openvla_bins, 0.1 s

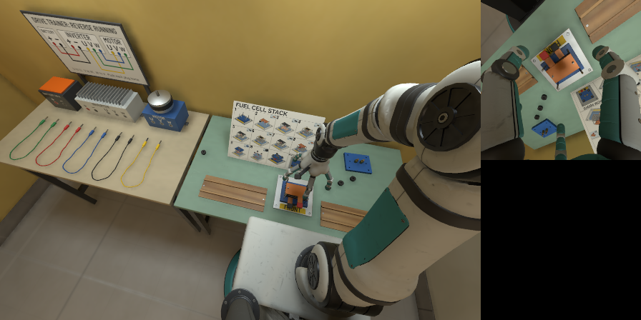R 263 65 778, 0 54 84, 24 -82 52, 157, tips 0 -86 146, 82 -27 147, 51 70 146, -51 70 146, -81 -26 146. Base. Camera 909, 0 -51 -86

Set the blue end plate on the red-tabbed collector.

130 126 128 128 128 128 252 128 128 128 128 128 128 128 128 128 128 128 128 128 128 128 128 128 128
